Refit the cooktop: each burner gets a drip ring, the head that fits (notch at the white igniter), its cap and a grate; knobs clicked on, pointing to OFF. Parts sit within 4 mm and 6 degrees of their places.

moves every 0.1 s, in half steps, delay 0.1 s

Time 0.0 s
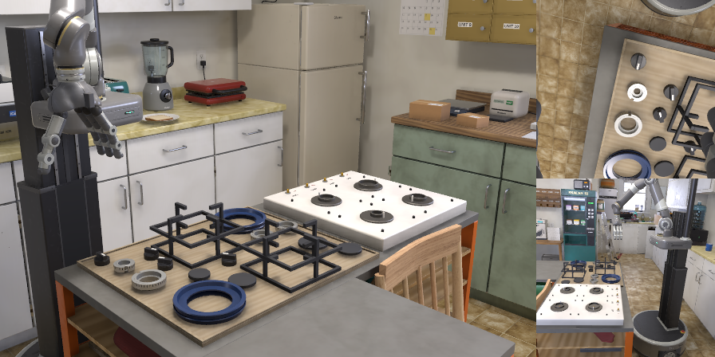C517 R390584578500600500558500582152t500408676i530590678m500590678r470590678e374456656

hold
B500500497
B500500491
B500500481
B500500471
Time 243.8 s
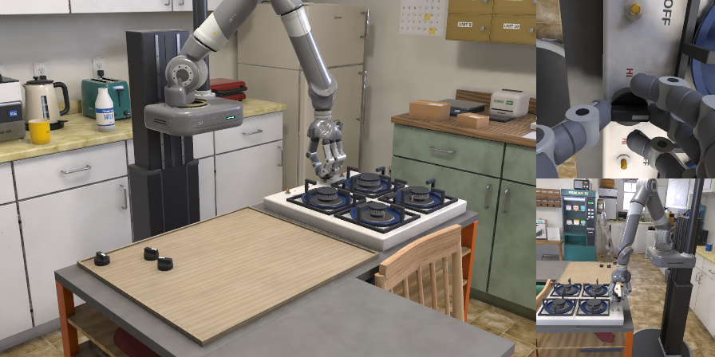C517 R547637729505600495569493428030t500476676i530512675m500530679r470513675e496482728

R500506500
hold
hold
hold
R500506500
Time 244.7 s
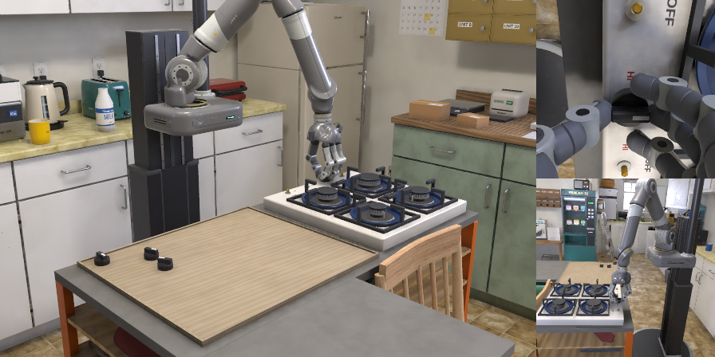C517 R547639729505600495569493428030t500477675i530512675m500530679r470513675e498483729

R500522500t500517493m500482496r500499500
Rt500518493i500499500
R501516498t500519493i500498500m500481496r500498500
R501506498t500519493m500480496
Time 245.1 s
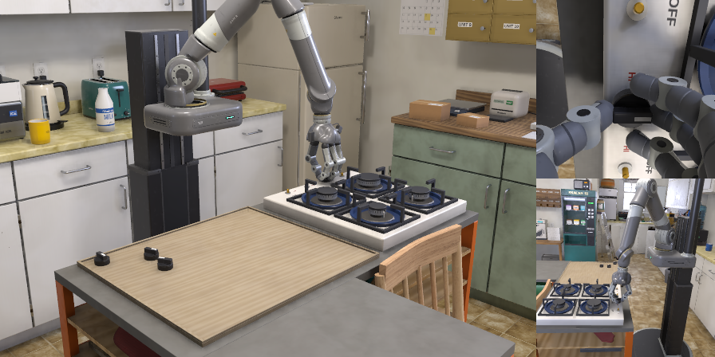C517 R546640730505600495569493428030t500478674i530511675m500531679r470511675e498483729

R501498498
R501494498t500518493
R502492497
R502492497t500516494i500501500m500480495r500501500
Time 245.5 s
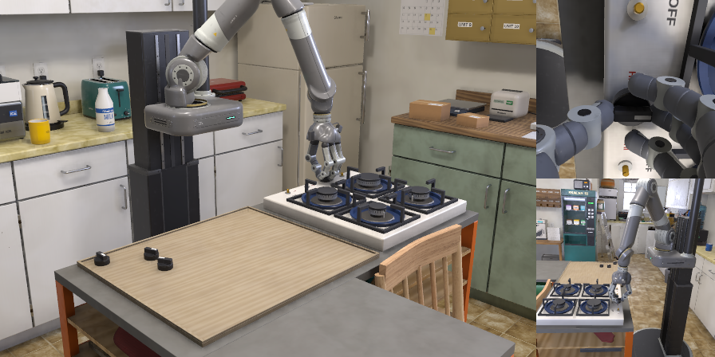C517 R547639730505600495569493428030t500478675i530511675m500531679r470511675e497483729

Rt500515494m500481495
Ri500502501m500482496r500502501
Rt500514495m500483496
R501494498t500511496m500487497r500501500
R501498498t500504499i500500499m500496499
R501500498t500499500m500501500
Rt500498500i500502500m500502500r500502500
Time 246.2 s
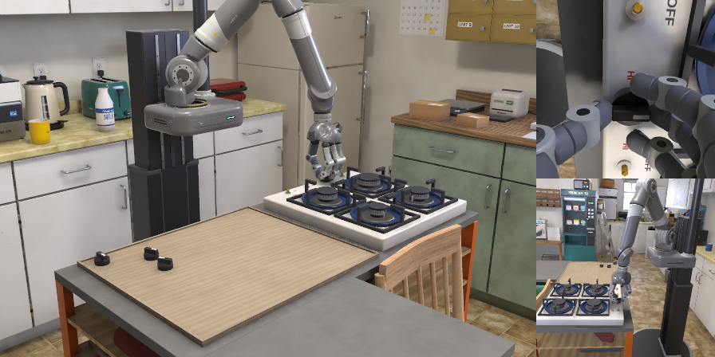C517 R547639729505600495569493428033t500476676i530512675m500532680r470512675e497483729

Rt500498499i500504500m500503500r500503500
Rt500497499i500505500m500505499r500504500
Rt500488499i500517502m500510499r500517502
Rt500486500i500519503m500508499r500520502
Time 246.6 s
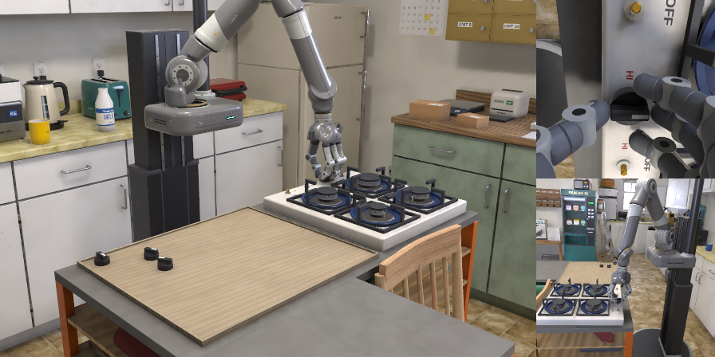C517 R547639729505600495569493428043t500471676i530519675m500537679r470519676e497483728

Rt500490500i500516502m500502499r500516502
Ri500509501m500496499r500509501
R500498500t500502501i500502501r500501501
R500482500t500503500m500495500
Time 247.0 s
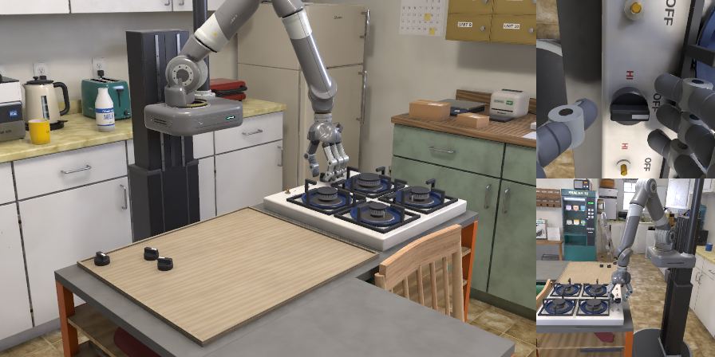C517 R547639729505600495569493428053t500462676i530535678m500538678r470535678e497483728

R498462496t500501500m500499500r500499500
R484444479500498500500t500506498i500496499m500497499r500497499
R469436458500494500500t500501500i500499500m500497500r500499500
R456446437500492500500m500498500r500501500
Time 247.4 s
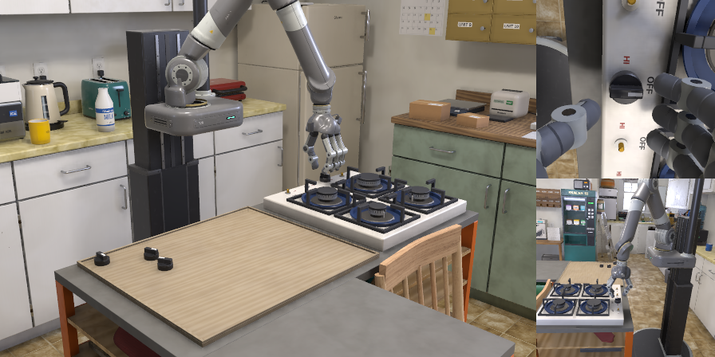C517 R544628725505600495571493430046t500466675i530532678m500535678r470532678e487475725

R444466423500492500500r500501500
R439480415501492503500
R436488411501492503500
R437494410500492500500e456488453
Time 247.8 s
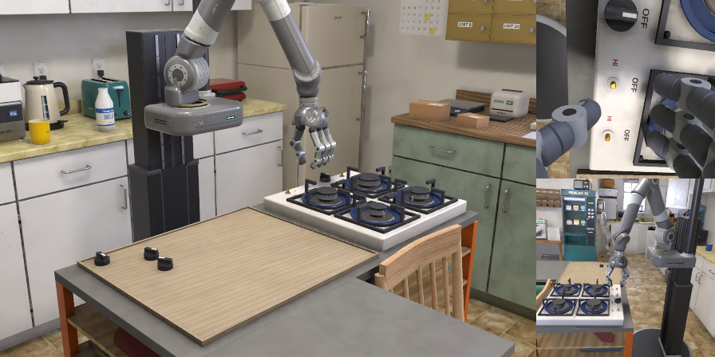C517 R529622704505600496576493435046t500464676i530533678m500534678r470533678e475469717

R436498411500492500500
R436502411499492502500
R438504412499492502500
R438504412499494502500
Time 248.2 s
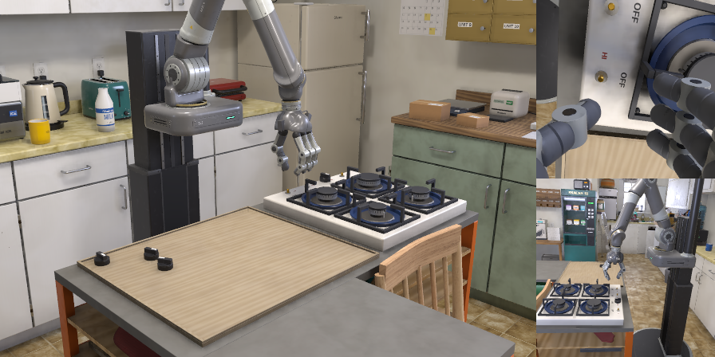C517 R516622687506600496579493440046t500464676i530533678m500534678r470533678e466468707

R437504410499494502500
R436506411499492502500
R436506411500492500500
R436506411500492500500
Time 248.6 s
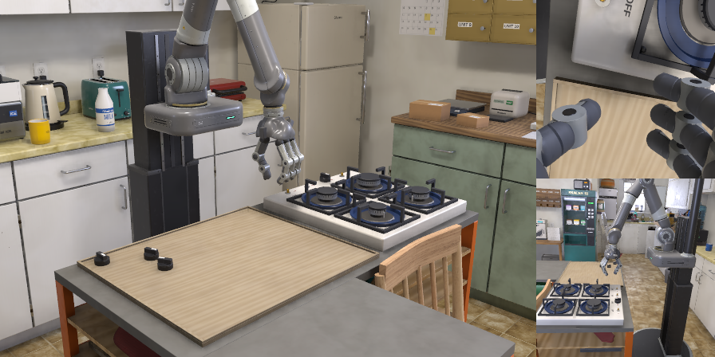C517 R502623668506600497583494444046t500464676i530533678m500534678r470533678e458469697

R436506411499492502500
R436504411499492502500
R438504412499492502500
R436506411499494502500
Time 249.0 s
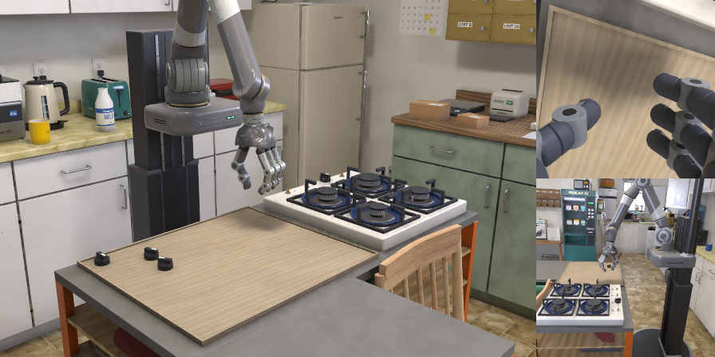C517 R488625648505600498586494450046t500464676i530533678m500534678r470533678e449471688

R436506411499494502500
R438504412498492499500
R438504412498492499500
R436506411499492502500
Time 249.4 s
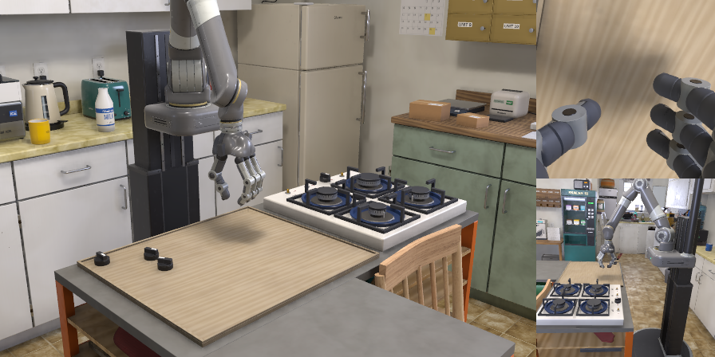C517 R472626626506600498589494456046t500464676i530533678m500534678r470533678e440476678

R436506411499492502500
R438506412500492500500
R438506412500492500500
R436508411497494501500
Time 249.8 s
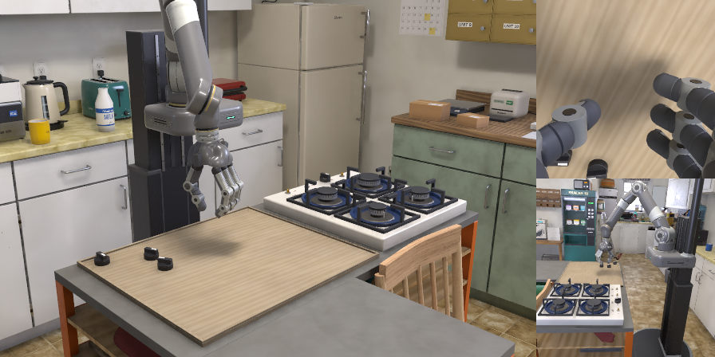C517 R460627609506600499592494461046t500464676i530533678m500534678r470533678e431483669

R438510412497494501500e458540461
R437512414499492502500
R437514414499492502500
R442520417498492499500
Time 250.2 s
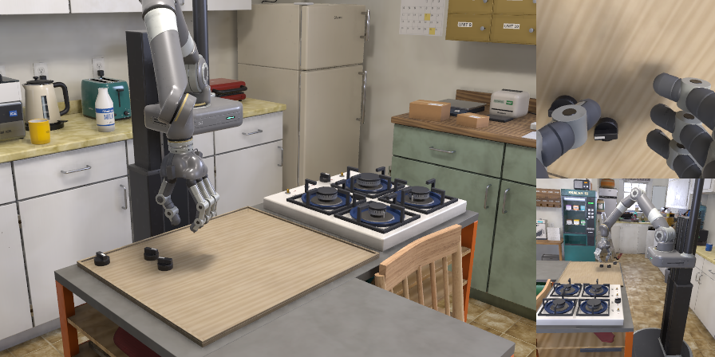C517 R446630590505600499594495466046t500464676i530533678m500534678r470533678e423493660

R449526426498492499500
R462528447
R479528469499498502500
R493516489
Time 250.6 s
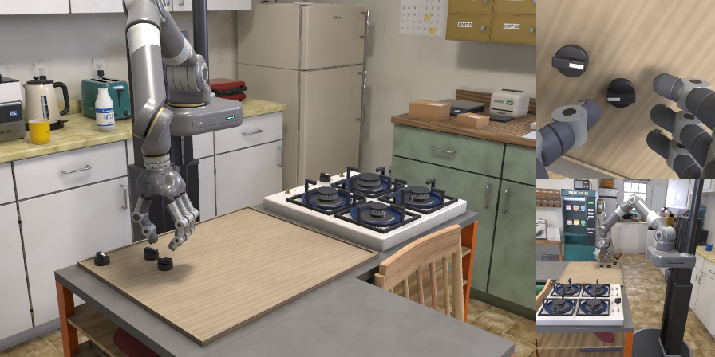C517 R437636578505600499595495470046t500464676i530533678m500534678r470533678e418503652

R499504497497498501500
hold
hold
hold
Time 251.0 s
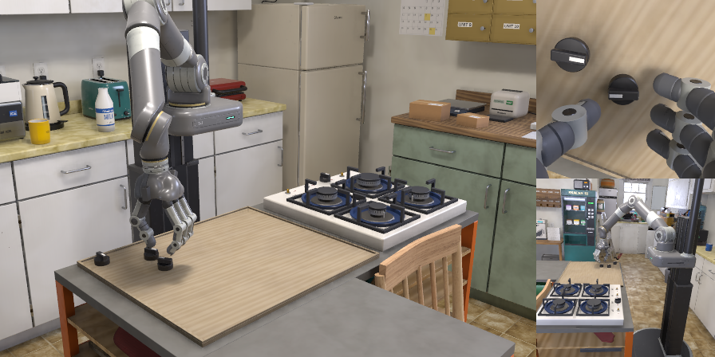C517 R437636577505600498596495471046t500464676i530533678m500534678r470533678e418504652

hold
R500512500
R500528500
R500540500
R500544500
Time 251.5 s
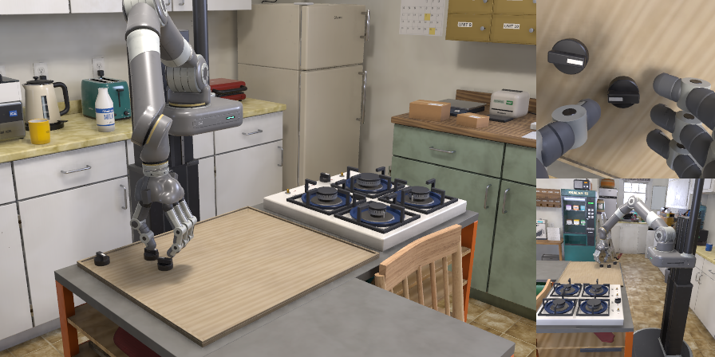C517 R437640577505600498596495471046t500464676i530533678m500534678r470533678e418507650

R501536503
R502524501
R500512500
R500504500
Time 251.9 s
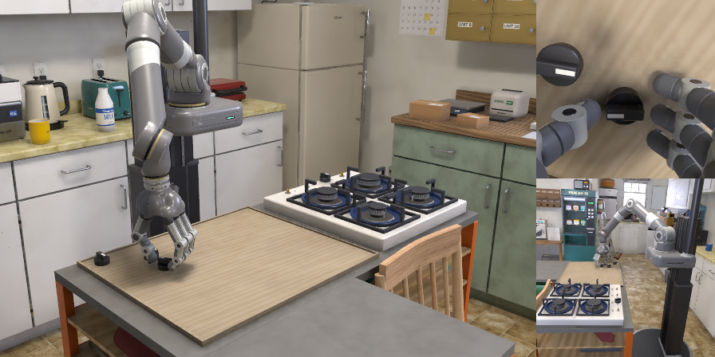C517 R437647577505600498595495471046t500464676i530533678m500534678r470533678e419510648

hold
hold
Rt500508500i500491500m500492500r500492500
Rt500512500i500488500m500489500r500489500
Rt500512500i500487500m500489500r500489500
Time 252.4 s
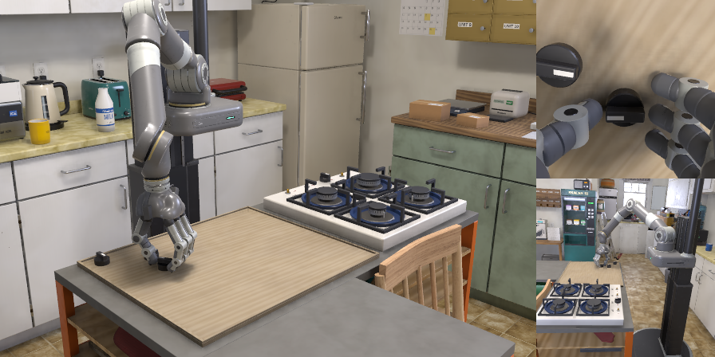C517 R437648577505600498596495471035t500470676i530526678m500528678r470527678e419510648

Rt500500499i500494500m500499500r500495500
Rt500498499i500496499m500501499r500495500
Rt500506498m500496499r500499500
Rt500515496i500494498m500492498r500496498
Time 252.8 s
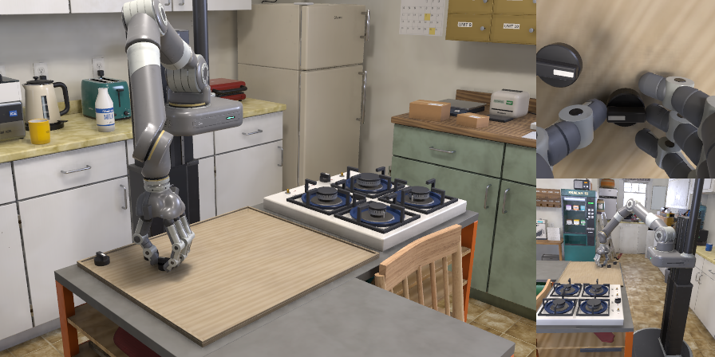C517 R437648577505600498596495471034t500471676i530519678m500528678r470520678e419510648

Rt500522493i500491497m500488497r500493497
Rt500522492i500491497m500485496r500492497
Rt500518493m500482495
Rt500515494i500497499m500478494
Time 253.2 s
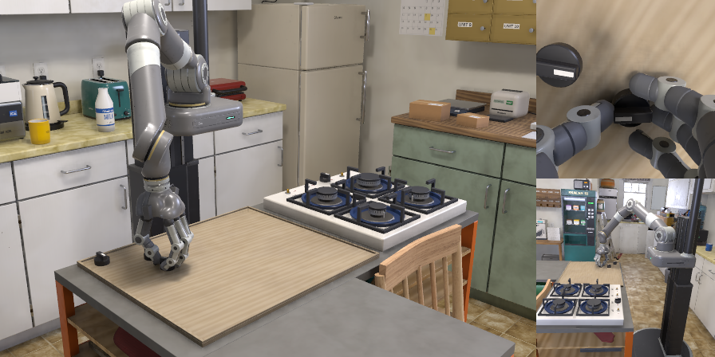C517 R437648577505600498596495471030t500479674i530509675m500532679r470512675e419510648

Rm500477494
Rt500514495r500499500
R500496500
R500486500
R502468504500496500500
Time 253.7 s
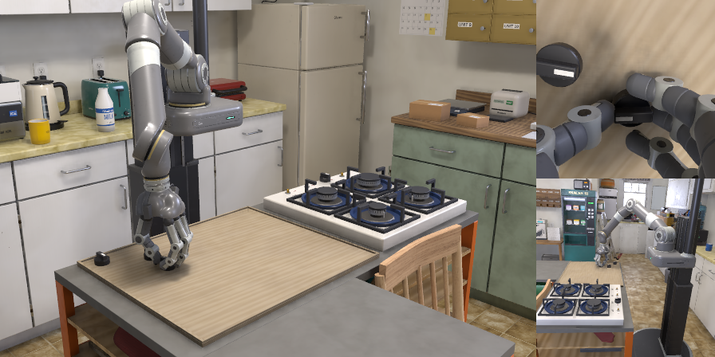C517 R437646577505600498596495471030t500479675i530509674m500532679r470512675e419509649

R507448509500486500500
R517438526500472500500t500513496
R532438552500458500500t500512496r500501501
R548446572500448500500m500478494
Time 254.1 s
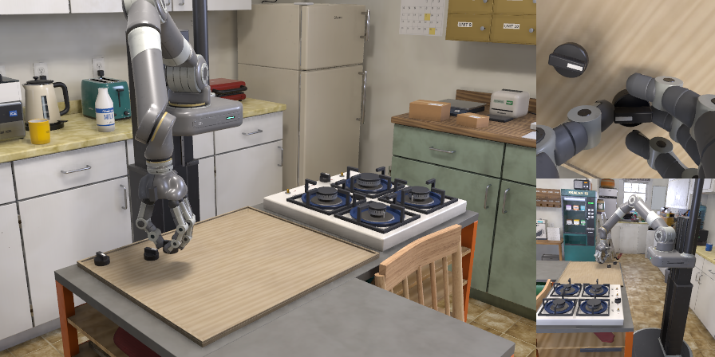C517 R441634583506600499599494491030t500478675i530509674m500532679r470512675e418499655

R556458582502444501500i500501500m500479494
R557472585502444501500t500512496i500501501
R558480587502444501500t500511496m500480494r500501500
R558484590503444499500i500501501
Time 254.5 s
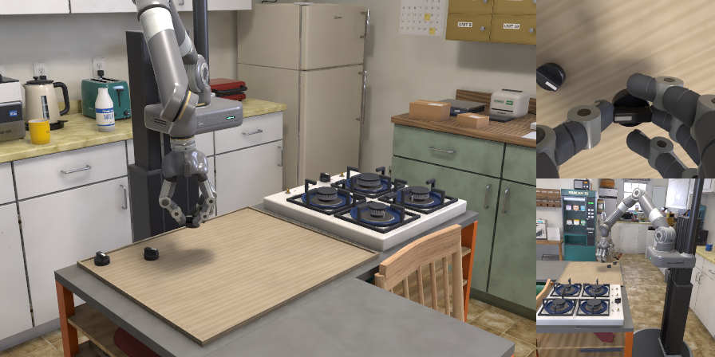C517 R454627602505600501594495533030t500478675i530510675m500532679r470513675e420488665

R558486590503446499500t500510496
R559490588503448499500
R559494588502446501500t500510497
R559494588502446501500m500481495e514480520
